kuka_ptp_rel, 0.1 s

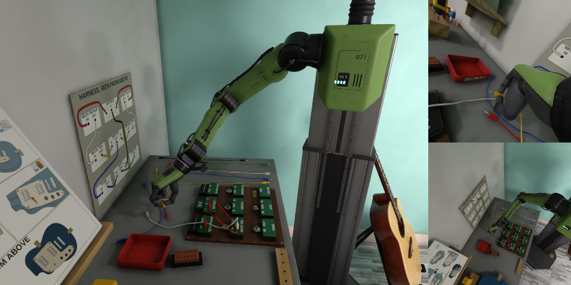R joints -24 52 93 -30 73, 414 -504 857, 27 -6 -96, 81 -52 26, 0, tips 17 35 106, 19 55 108, 7 45 62, -10 43 56. Torso joints 799. Base. Camera 1025 8 1412, -82 -42 -38, -45 90 -2

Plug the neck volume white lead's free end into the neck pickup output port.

PTP_REL {A1 -2.45, A2 2.35, A3 -1.18, A4 5.25, A5 0.55}
GRIP(0.6)
